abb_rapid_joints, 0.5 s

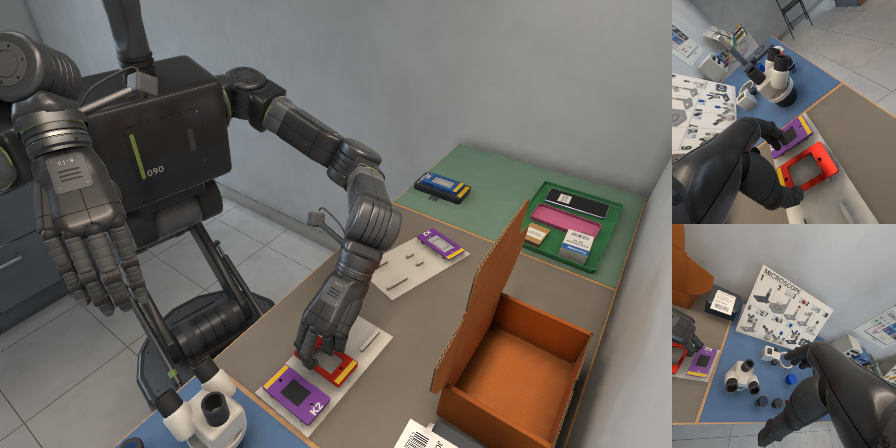R joints 123 46 -80 105 -100 99 -115, 508 -208 1104, 0 0 -100, 99 -17 0, 96, tips 15 -12 123, 21 106 124, 4 106 125, -13 107 122, -28 104 102. L joints 79 16 -58 65 84 -76 -39, 598 12 850, 0 0 -100, -18 98 0, 62, tips 15 -8 125, 24 -85 125, 6 -85 125, -10 -40 66, -21 -39 59. Torso joints 200. Base. Camera 948 -251 1438, -61 51 -61, 65 76 -2
T_ROB_R: MoveAbsJ [123.0,46.4,-79.6,104.6,-100.4,98.6,-115.3], vmax, fine, tool0;
T_ROB_R: g_MoveTo 96.0;
T_ROB_R: Set_thumb [14.9,-12.0,123.1];
T_ROB_R: Set_index [21.1,105.6,124.2];
T_ROB_R: Set_middle [3.9,106.3,125.3];
T_ROB_R: Set_ring [-12.5,106.7,121.6];
T_ROB_R: Set_little [-28.1,104.4,102.2];
T_ROB_L: MoveAbsJ [78.8,15.9,-57.9,65.3,84.4,-75.7,-38.9], vmax, fine, tool0;
T_ROB_L: g_MoveTo 61.6;
T_ROB_L: Set_thumb [14.8,-8.4,124.5];
T_ROB_L: Set_index [23.8,-85.0,125.3];
T_ROB_L: Set_middle [6.3,-85.0,125.4];
T_ROB_L: Set_ring [-9.9,-39.9,65.8];
T_ROB_L: Set_little [-21.4,-39.4,59.5];
Set_torso [200.4];
Set_base [0.0,0.0,0.0];

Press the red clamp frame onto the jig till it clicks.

T_ROB_R: MoveAbsJ [123.2,46.4,-79.5,104.4,-100.3,98.8,-115.4], vmax, fine, tool0;
T_ROB_L: MoveAbsJ [79.1,16.4,-59.2,65.7,85.2,-74.5,-39.0], vmax, fine, tool0;
T_ROB_L: g_MoveTo 61.7;
T_ROB_L: Set_thumb [14.6,-8.3,124.5];
T_ROB_L: Set_index [23.8,-85.2,125.3];
T_ROB_L: Set_ring [-10.0,-39.9,65.5];
T_ROB_L: Set_little [-21.0,-39.3,59.6];
Set_torso [198.9];
Set_base [0.1,0.1,0.0];
